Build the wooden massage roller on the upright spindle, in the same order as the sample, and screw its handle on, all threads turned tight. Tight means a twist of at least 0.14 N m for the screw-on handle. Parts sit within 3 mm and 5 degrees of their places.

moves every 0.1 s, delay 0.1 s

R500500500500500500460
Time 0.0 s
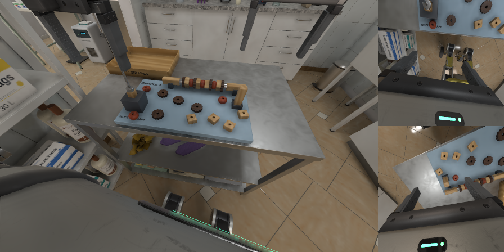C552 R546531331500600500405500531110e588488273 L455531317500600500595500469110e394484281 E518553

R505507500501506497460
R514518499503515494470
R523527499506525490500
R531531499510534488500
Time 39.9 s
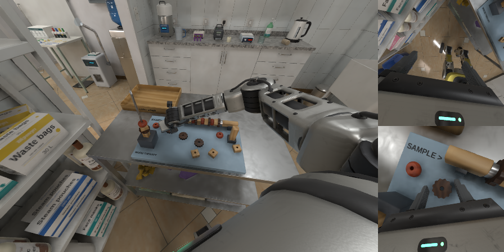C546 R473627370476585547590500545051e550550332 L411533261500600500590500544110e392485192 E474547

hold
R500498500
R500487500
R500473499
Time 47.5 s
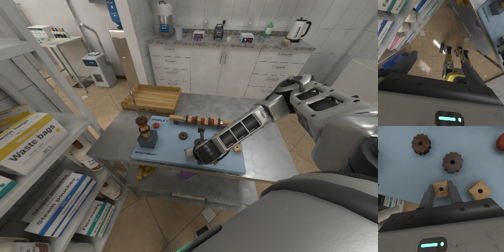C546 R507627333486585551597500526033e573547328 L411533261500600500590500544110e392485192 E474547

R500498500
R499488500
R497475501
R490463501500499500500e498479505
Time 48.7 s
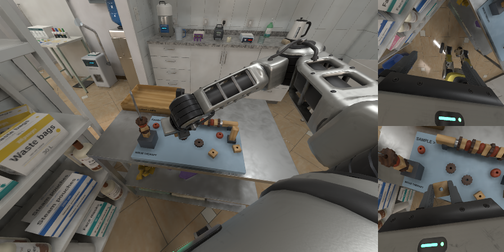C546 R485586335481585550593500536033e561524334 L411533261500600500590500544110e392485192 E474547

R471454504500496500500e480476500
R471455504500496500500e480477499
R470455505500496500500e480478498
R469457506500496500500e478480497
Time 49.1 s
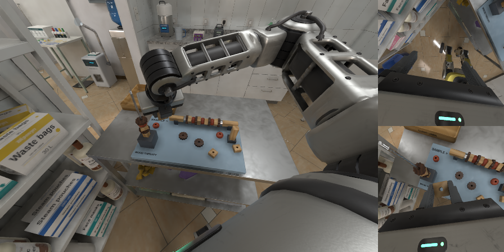C546 R473566337479585548591499541033e552514333 L411533262500600500590500544110e392485192 E474547

R468460509500496500500e477482496
R463471517500496501500e473488496
R460484524501496501500
R465495525501497501500
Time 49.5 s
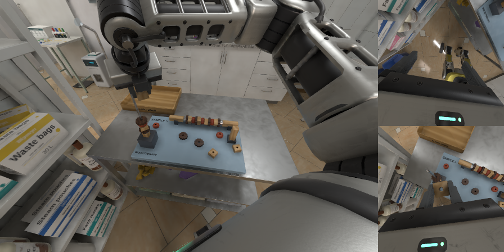C546 R460552342477585547589500546033e544509332 L411533262500600500590500544110e392485193 E474547

R474501520500497500500
R487502512
R496501505
R500500501501500501500
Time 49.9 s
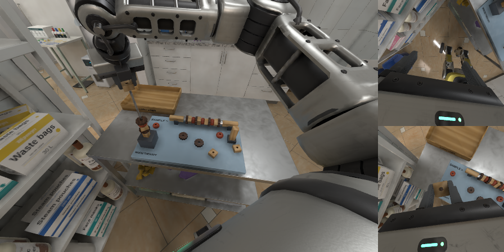C546 R449551350475585546587500549033e535510331 L411533261500600500590500544110e392485192 E474547

hold
R500501500
hold
hold
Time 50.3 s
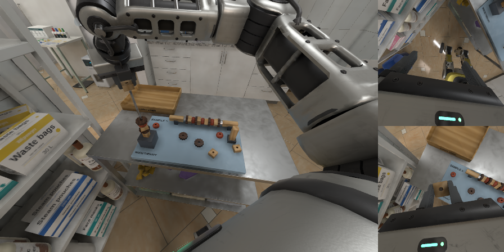C546 R449551350474585546587500549033e535510331 L411533261500600500590500544110e392485192 E474547

R501503500
R501506500
R501509501
R500512501
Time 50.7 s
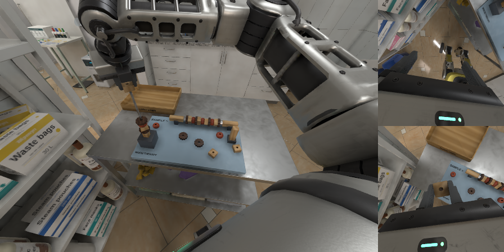C546 R449552350474585546587500549033e535511331 L411533262500600500590500544110e392485192 E474547

R500520500
R500529500
R500539500
R500544500
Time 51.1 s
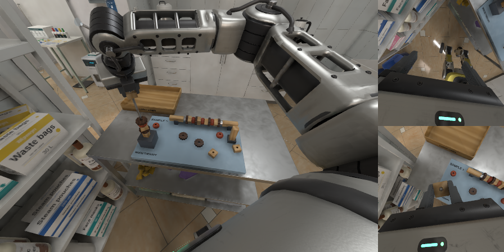C546 R449563350474585546587500549033e535517333 L411533261500600500590500544110e392485192 E474547

R501547500
R501546500
R500537500
R500526499e498511500
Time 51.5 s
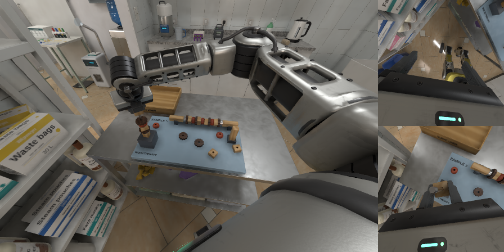C546 R449580350474585546587500549033e535525333 L411533261500600500590500544110e392485192 E474547

R500513499e499504500
R500505500500500500514e500501500
R500501500e500500500
Re500500500
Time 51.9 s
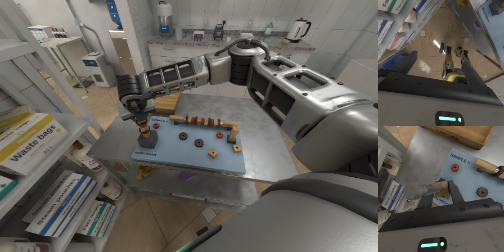C546 R449588350474585546587500549047e534528333 L411533262500600500590500544110e392485192 E474547

hold
R501499499
R506499490
R513499480500499500500
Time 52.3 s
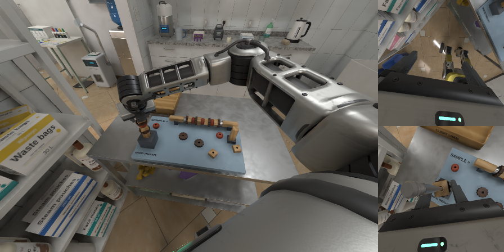C546 R449588350474585546587500549047e534528333 L411534261500600500590500544110e392485192 E474547

R523503477500495500500
R530508481500490500507
R533513491500485500500
R531516500499482500500
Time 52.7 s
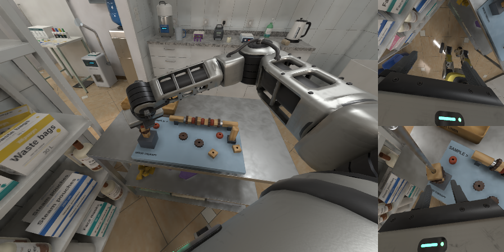C546 R458589341471585545583500555052e543529335 L411534262500600500590500544110e392485192 E474547

R530518506499481499500e544502498
R528519509500481500500e541501495
R522520515500482500500
R513521522500484500500
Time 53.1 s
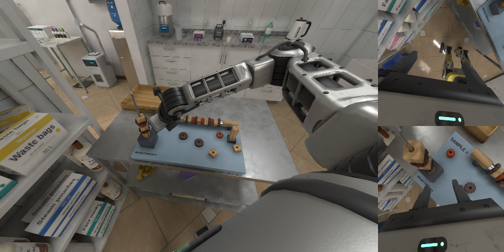C546 R472597344459585533563500578054e565529333 L411533261500600500590500544110e392485192 E474547

R496522530500489500500
R480521536500494500500
R471519539
R468518540
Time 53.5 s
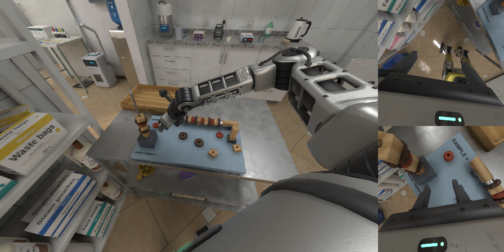C546 R470605355455585527551500586054e562532333 L411533261500600500590500544110e392485192 E474547

R468519539e457513501
R469521536e456516498
R477523526
R486523515
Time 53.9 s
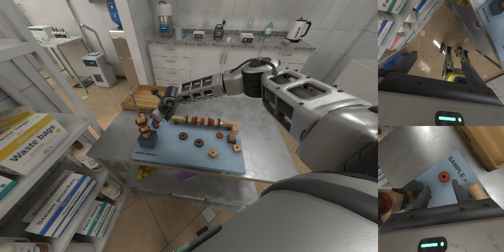C546 R457614371455585527551500586054e545539334 L411533262500600500590500544110e392485192 E474547

R494514507
hold
hold
hold
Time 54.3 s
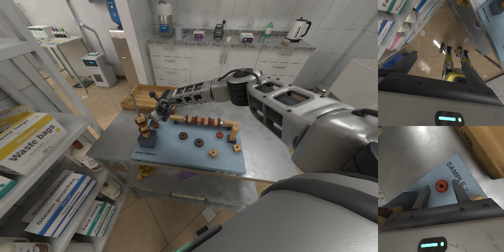C546 R454620376455585527551500586054e539544333 L411533261500600500590500544110e392485192 E474547

R498506500
R496512501
R495517501
R497516502
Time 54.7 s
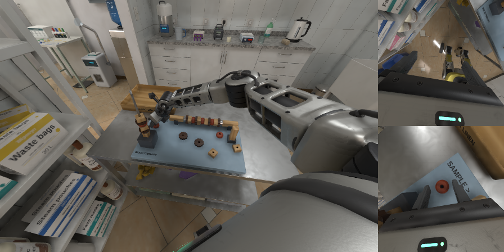C546 R453623376455585527551500586054e536547331 L411533261500600500590500544110e392485192 E474547

R498511500
R499505501
hold
hold
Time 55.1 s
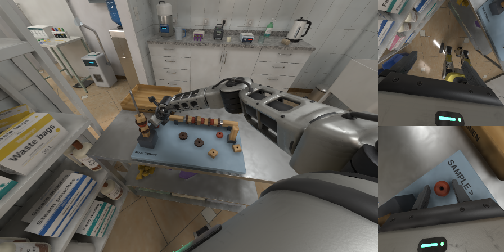C546 R452627376455585527551500586054e534549331 L411533261500600500590500544110e392485192 E474547

hold
R500500500500500500472
hold
hold
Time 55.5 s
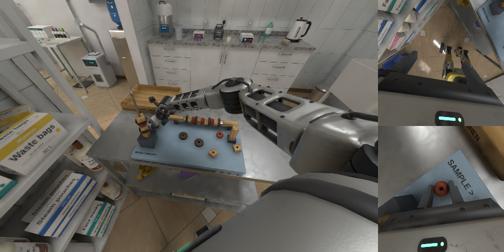C546 R452627376454585527551500586036e534549331 L411533261500600500590500544110e392485192 E474547

hold
R501493502
R501480505
R503465504500502500500
R506454496500505499500
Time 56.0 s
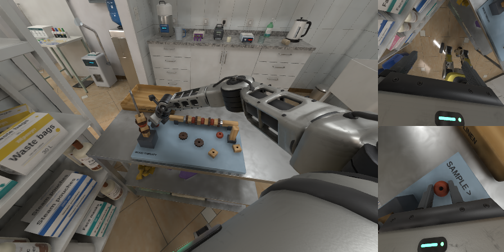C546 R452623377454585527551500586036e535547331 L411533261500600500590500544110e392485192 E474547

R509448488500508500500
R510447482500509500500
R511448480499509500500e519463503 Le500499500
R510448480499509500500
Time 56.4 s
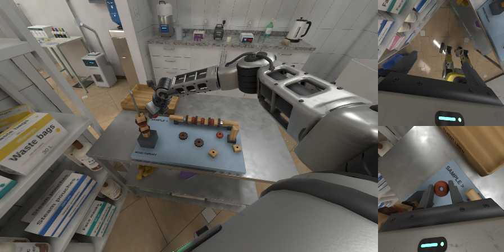C546 R456600372458585533561500579036e546529335 L411533262500600500590500544110e392485192 E474547

R510448480499509499500
R510448480500510499500
R511448480500510500500
R511447480500509500500e510470494
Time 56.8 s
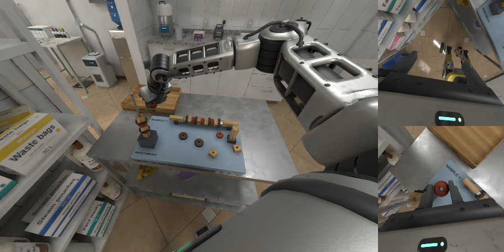C546 R460578364463585538571499570036e552516334 L411533262500600500590500544110e392485192 E474547

R510448480499509500500e506468492
R506449479499510500500e501471492
R495458480499510499500e488476493
R477473483500510499500e468481494
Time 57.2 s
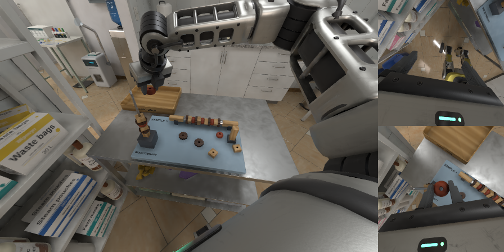C546 R464556355468585543580500559036e552504330 L411533262500600500590500544110e392485192 E474547

R465487487500509499500
R464496491500507500500
R474501495500504501500
R488502498500502501500
